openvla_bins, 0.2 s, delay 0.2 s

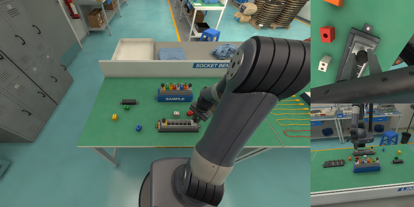R 247 100 717, -1 62 78, 61 62 -49, 23. Base. Head 0 52. Camera 713, 0 -62 -78

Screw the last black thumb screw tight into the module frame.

128 128 128 126 179 192 36 128 128 128 128 128
